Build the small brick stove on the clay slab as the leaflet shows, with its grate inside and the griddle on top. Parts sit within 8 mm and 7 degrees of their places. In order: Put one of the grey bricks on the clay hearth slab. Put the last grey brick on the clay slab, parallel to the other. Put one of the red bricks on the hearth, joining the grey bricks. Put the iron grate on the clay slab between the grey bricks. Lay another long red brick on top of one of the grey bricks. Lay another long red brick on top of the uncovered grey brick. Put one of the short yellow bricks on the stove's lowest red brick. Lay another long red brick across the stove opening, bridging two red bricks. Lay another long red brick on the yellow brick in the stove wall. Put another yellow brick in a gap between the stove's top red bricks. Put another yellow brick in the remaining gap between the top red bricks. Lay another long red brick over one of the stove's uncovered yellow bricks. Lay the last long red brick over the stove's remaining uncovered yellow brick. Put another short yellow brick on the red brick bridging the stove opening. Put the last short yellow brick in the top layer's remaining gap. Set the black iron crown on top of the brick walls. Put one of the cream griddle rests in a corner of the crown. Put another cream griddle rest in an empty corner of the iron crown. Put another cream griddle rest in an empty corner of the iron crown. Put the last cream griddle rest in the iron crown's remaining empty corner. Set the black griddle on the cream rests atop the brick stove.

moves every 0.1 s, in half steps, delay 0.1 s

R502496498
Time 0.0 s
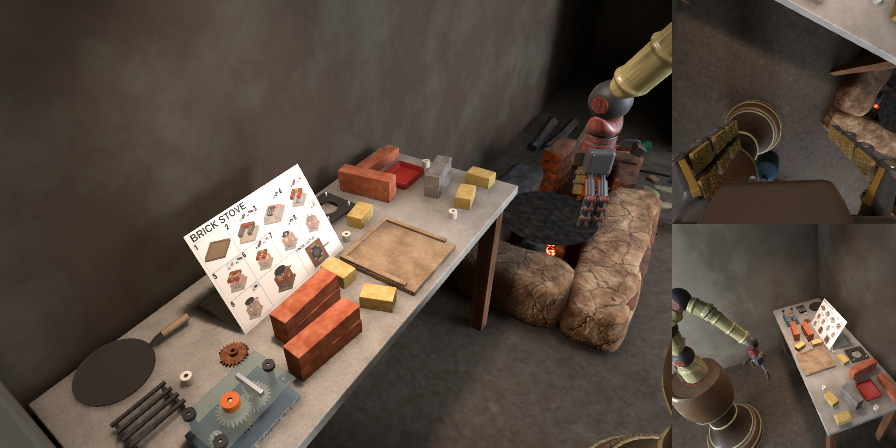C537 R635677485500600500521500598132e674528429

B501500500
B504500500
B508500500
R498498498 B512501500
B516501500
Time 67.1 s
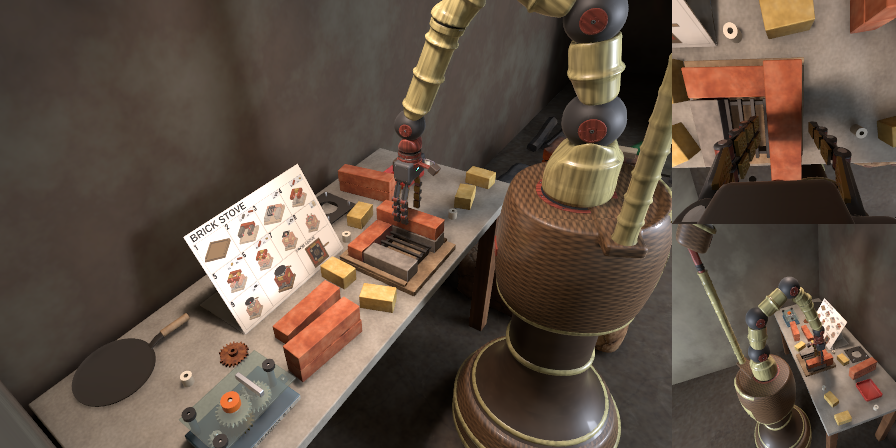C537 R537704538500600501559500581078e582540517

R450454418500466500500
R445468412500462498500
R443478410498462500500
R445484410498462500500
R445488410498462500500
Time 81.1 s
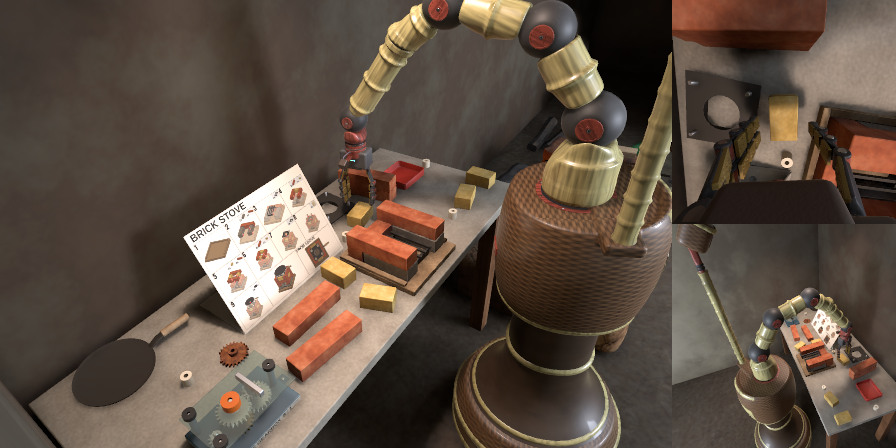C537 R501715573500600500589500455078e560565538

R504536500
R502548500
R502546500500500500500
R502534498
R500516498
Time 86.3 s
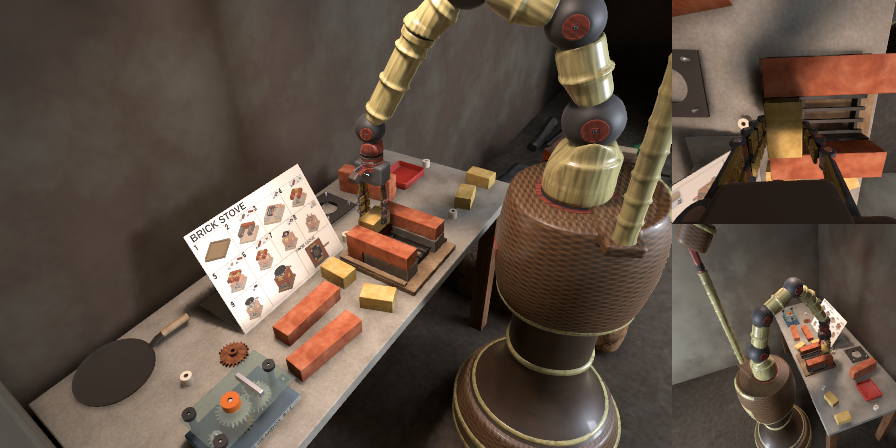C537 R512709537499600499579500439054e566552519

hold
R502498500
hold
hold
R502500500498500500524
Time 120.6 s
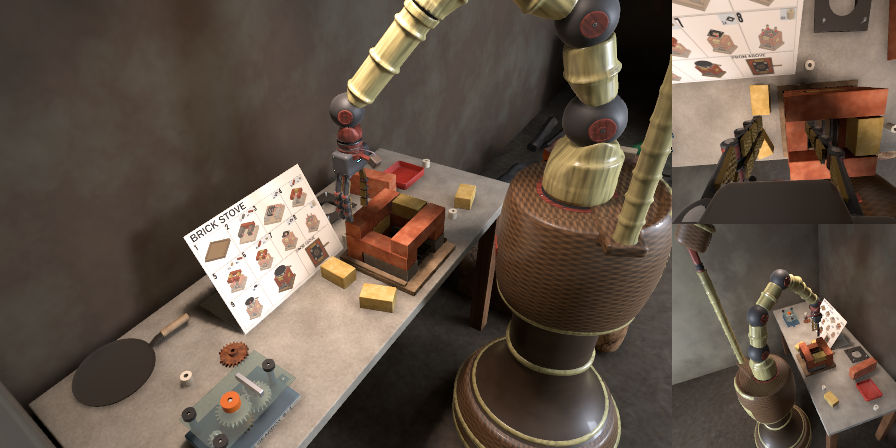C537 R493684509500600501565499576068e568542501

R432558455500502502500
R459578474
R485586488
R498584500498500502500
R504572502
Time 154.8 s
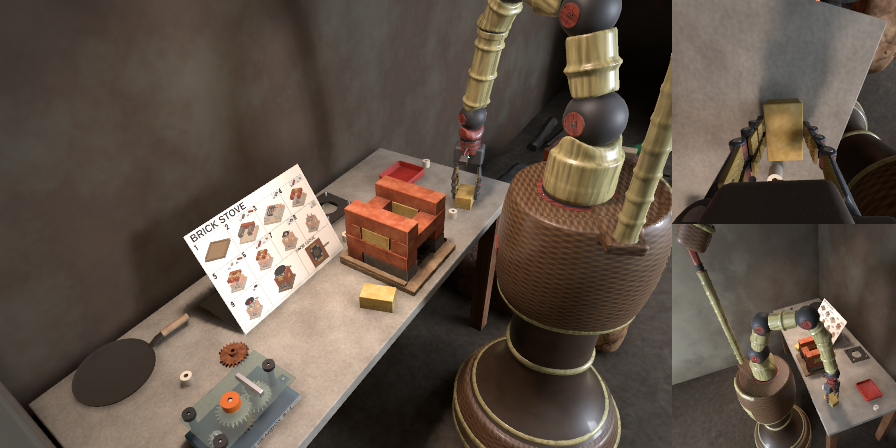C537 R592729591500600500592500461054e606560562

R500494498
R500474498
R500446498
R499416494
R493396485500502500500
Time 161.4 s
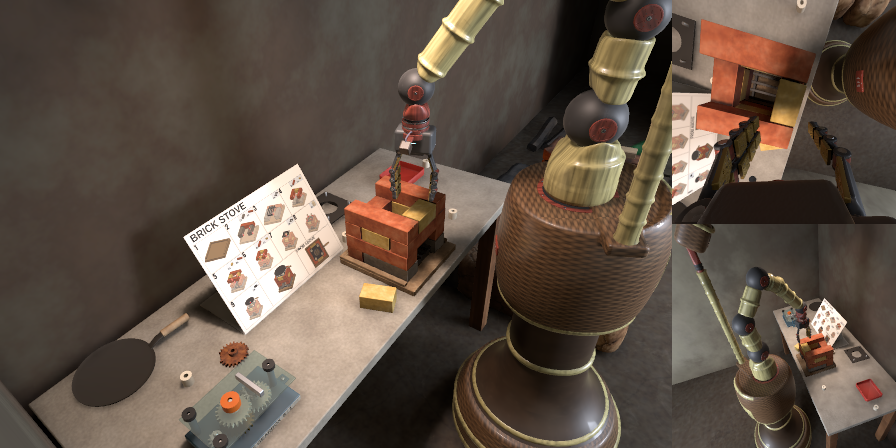C537 R536669506499600499595501468078e607523498

R480464476498460500500
R480468476500460500500
R479474474500460500500
R478476476500460500500
R480480476500460500500
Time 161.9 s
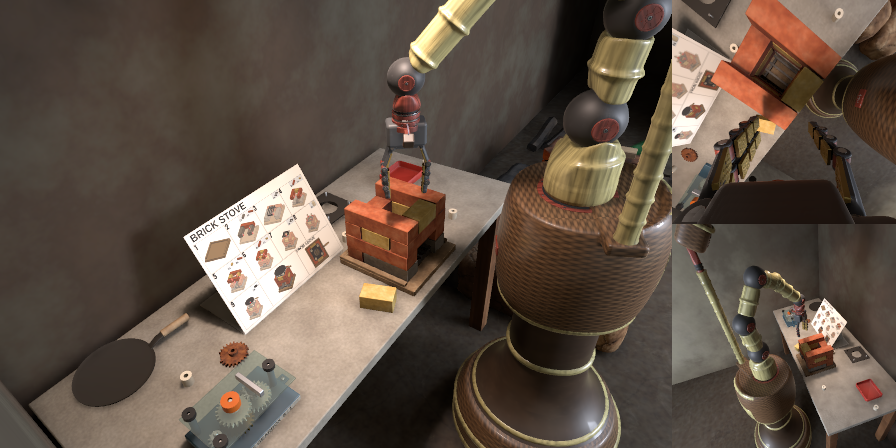C537 R530661499500600499600500504078e608521496

R480482476500460500500
R481488474500460500500
R480490476500460500500
R478494476500460500500
R478498476498460500500
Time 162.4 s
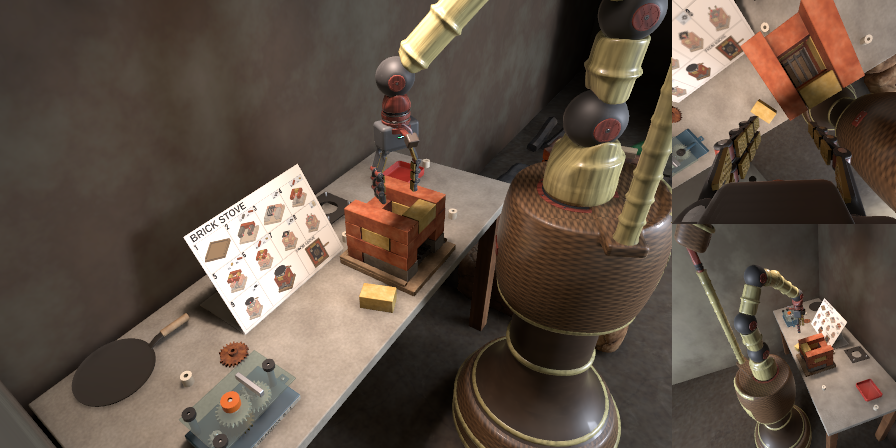C537 R524658492501600500590500543078e604522493

R480506476498460500500
R480510476500460502500
R480516476500460502500
R479520474500460502500
R480532476500462500500
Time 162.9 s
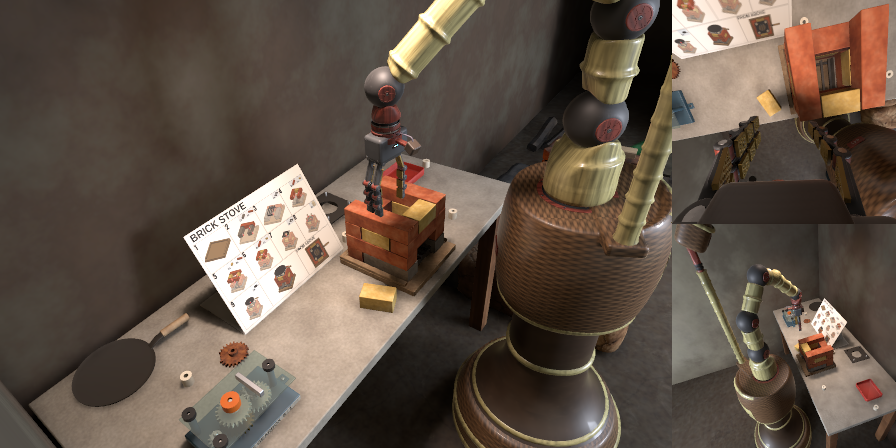C537 R518662485501600500568500573078e597524491

R480544476500462502500
R480562476500460502500
R480578476500460502500
R482594478500466502500
R488604483498472502500
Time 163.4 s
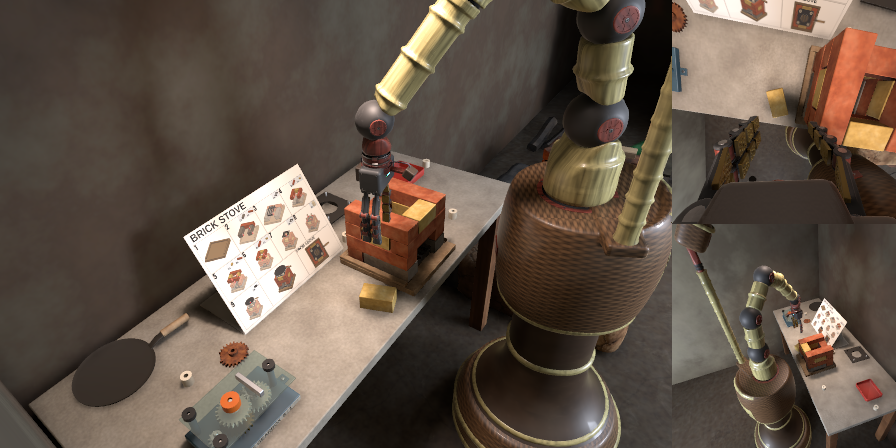C537 R512678478501600501541499591078e585531488

R491606489498480502500
R497604494500486502500
R498594496500492502500
R502582498
R502568500
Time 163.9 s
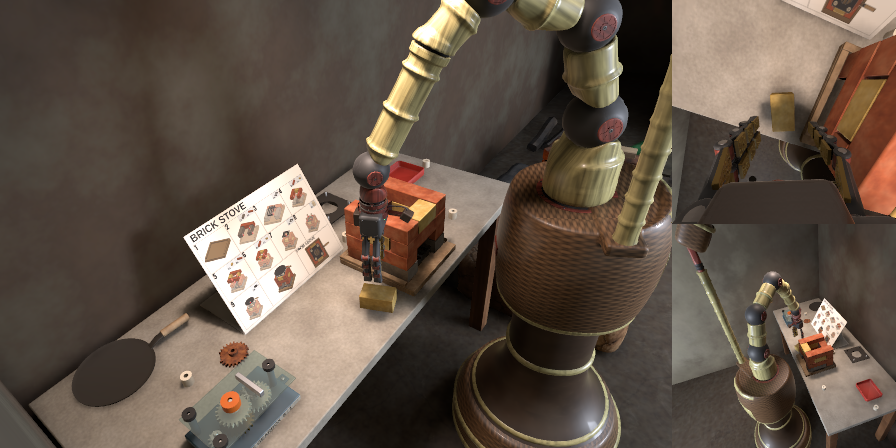C537 R510707475501600500527499596078e565549484

R504554502
R502528502500500502500
hold
R502496500
hold
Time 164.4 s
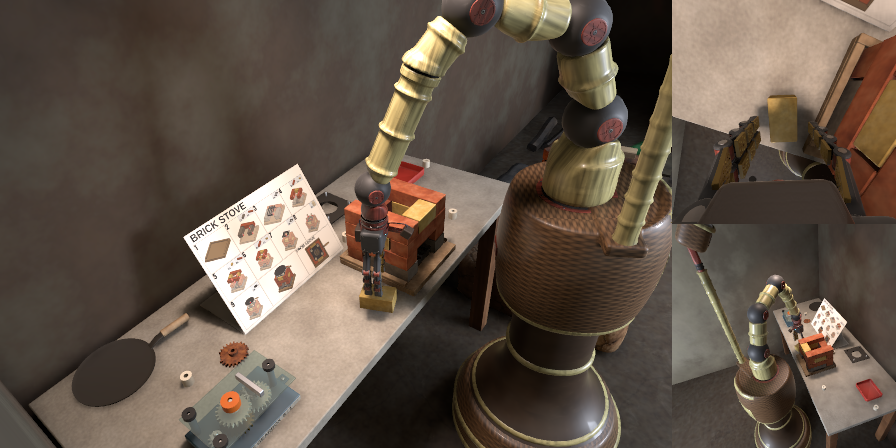C537 R510715476500600500527500596078e561554483

hold
hold
R498510502
R496526502
R498544502
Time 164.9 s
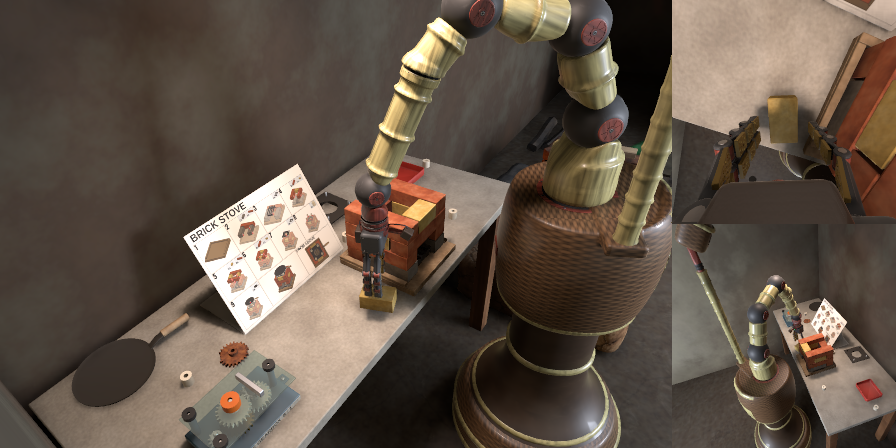C537 R509718476500600500528500596078e559557483

R502552502
R502546500
R504534500
R502516500
hold
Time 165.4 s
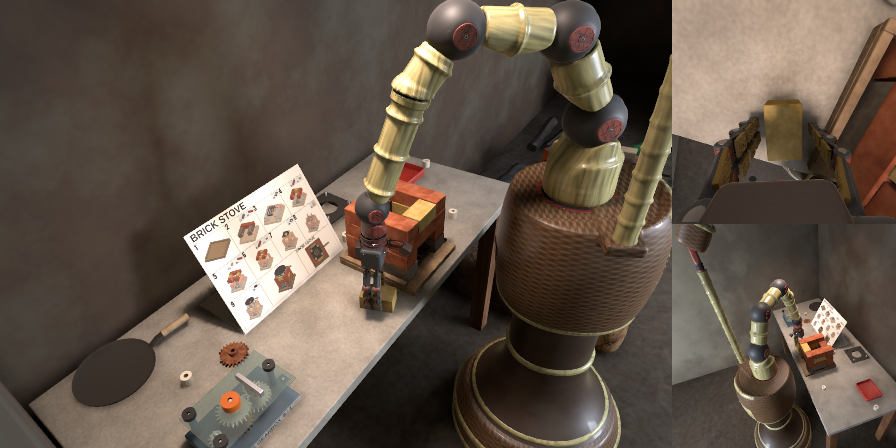C537 R509729475500600500528499596078e554565482

hold
R504496502
hold
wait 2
R504496500
hold
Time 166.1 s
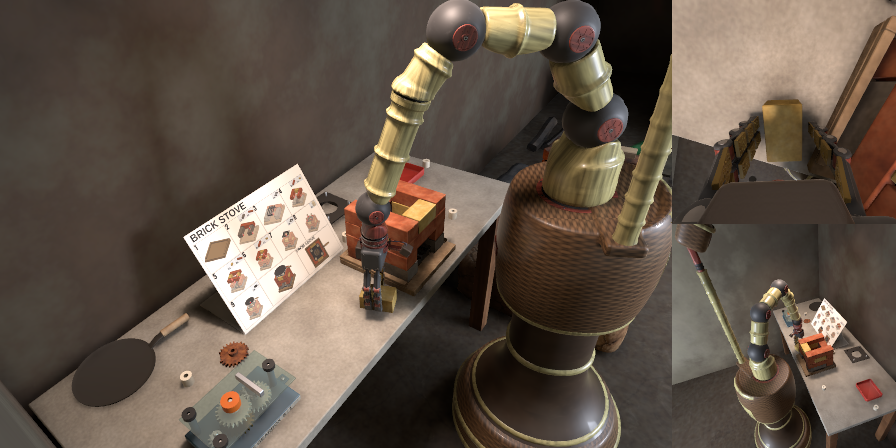C537 R509729476500600500528500596078e554565482

hold
hold
R502496502498500500462
hold
hold
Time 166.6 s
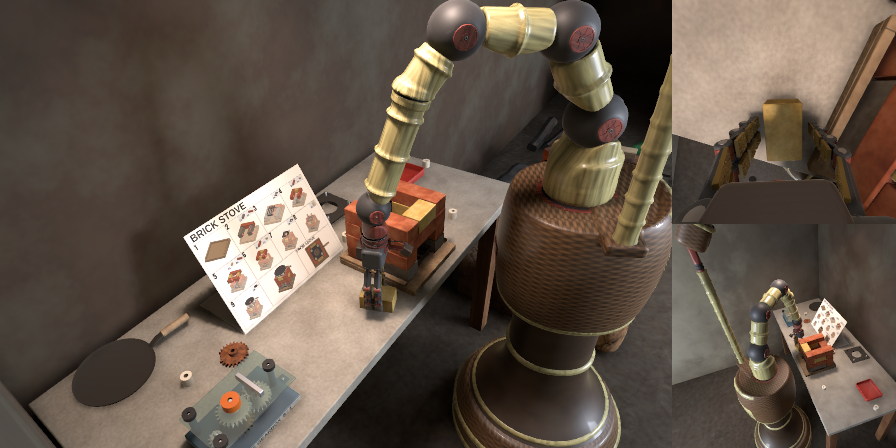C537 R509729475500600500528500596078e554564482

hold
hold
hold
hold
hold
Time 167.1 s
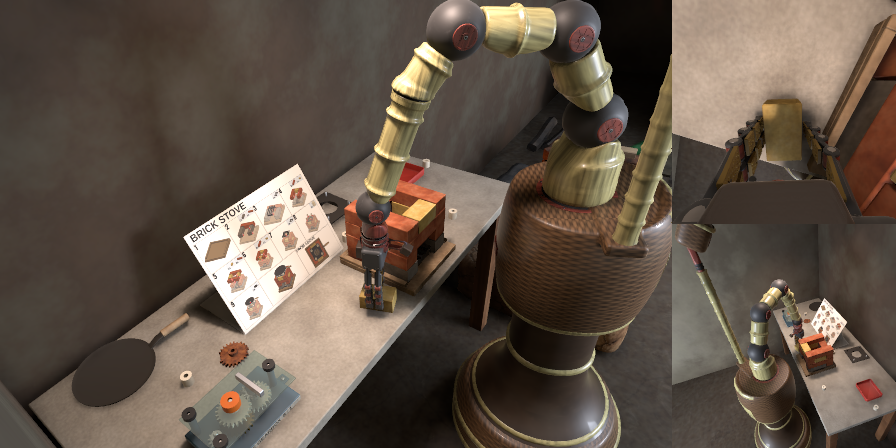C537 R509729476500600500528500596056e554564483

hold
hold
hold
hold
R502486502
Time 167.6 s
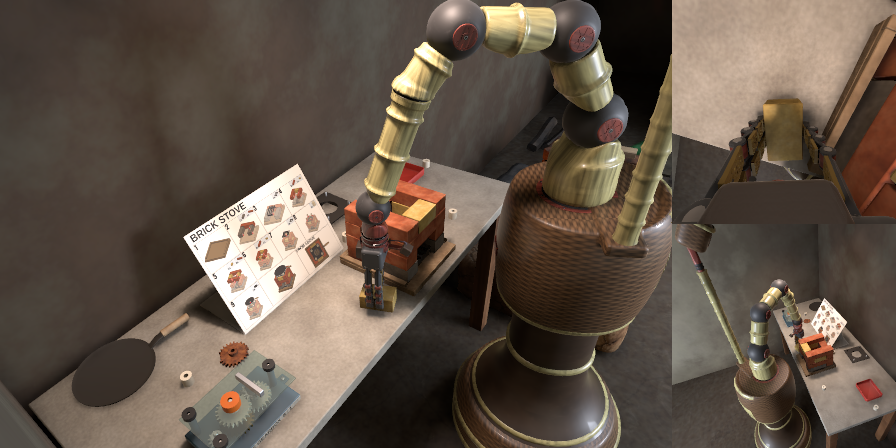C537 R509728476500600500527500596054e554564483

R502464500
R500434500
R500406500
R502394502
R502388504500498500500
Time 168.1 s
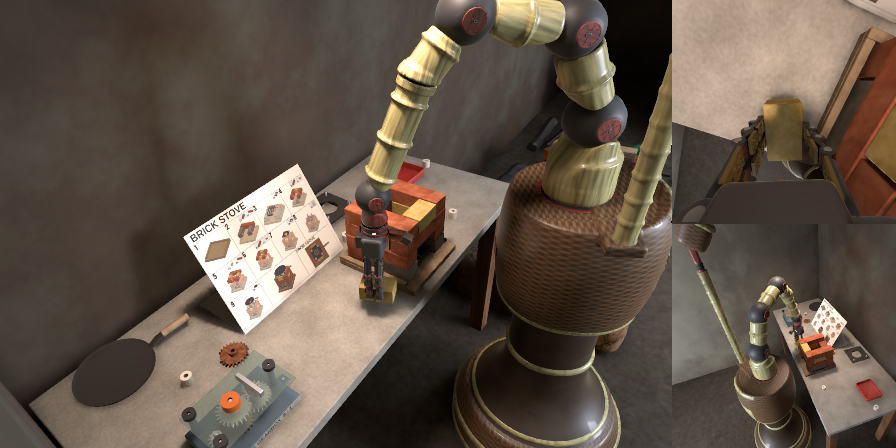C537 R509718476500600500528500596054e560556483

R501388508500496500500
R501386512500494500500
R500386518500490498500
R499386526500488498500
R502390536500482500500
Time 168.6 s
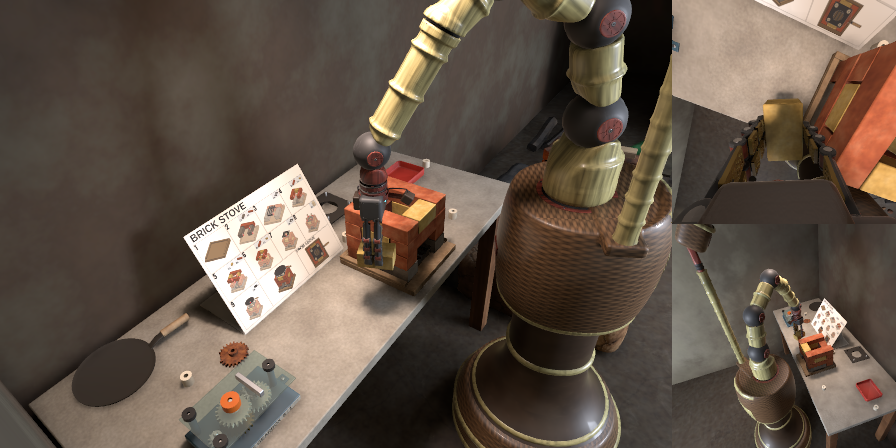C537 R510687478500600500522500598054e579536488

R501394544500476500500
R502404555502470500500
R504418563502466500500
R503438567500464500500
R503454569500462498500
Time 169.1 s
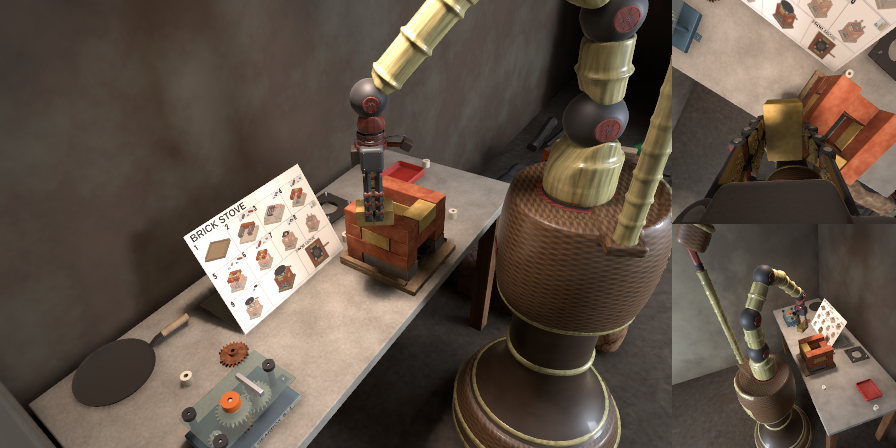C537 R510665490499600500500500600054e590527493

R503470571502462500500
R503480569502462500500
R505492569500462500500
R505500569500462500500
R507508569502464500500
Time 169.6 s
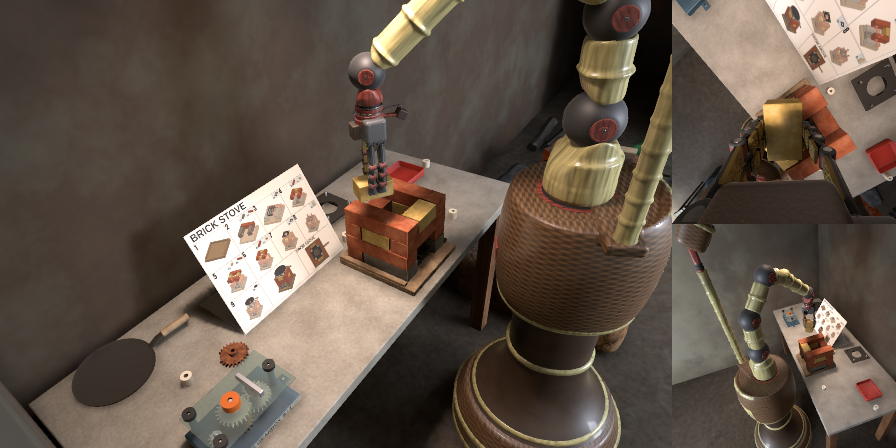C537 R510658507500600499466501594054e594525499

R505514567502464500500
R505522567502462500500
R505528569500462500500
R505534567500464502500
R504540561502468502500
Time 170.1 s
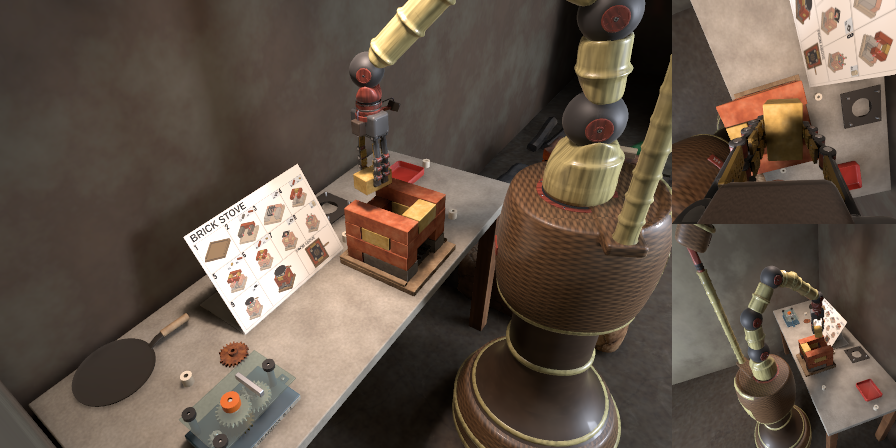C537 R511665525501600499436501577054e590528506

R505542549502472500500
R505542533502480500500
R502530518502490500500
R503512506
hold
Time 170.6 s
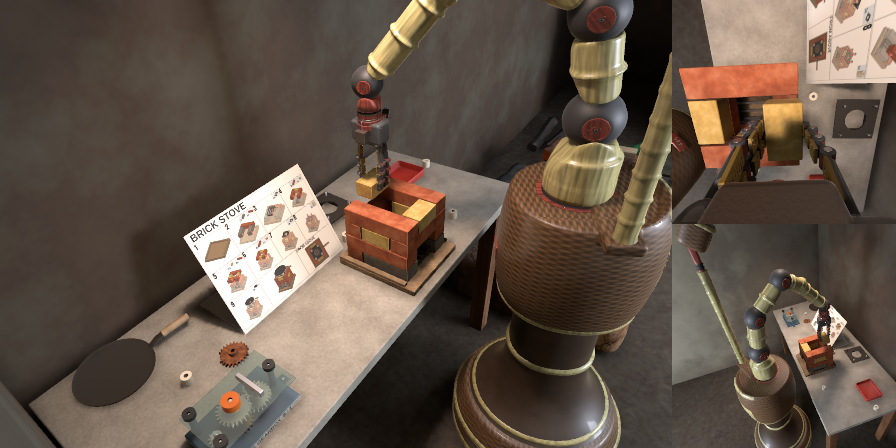C537 R511676536500600500421500562054e583534512

hold
hold
hold
hold
R500494498
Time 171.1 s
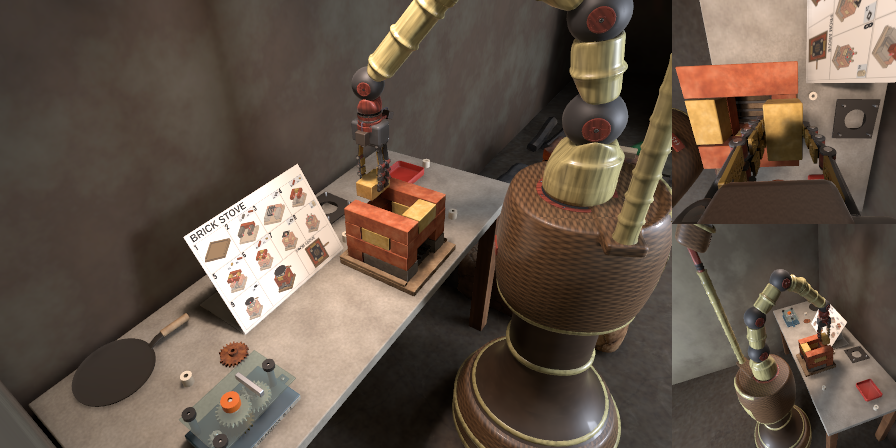C537 R512676536500600500421500562054e583534512

hold
hold
hold
R502500502498500502500
R502510504496500504500
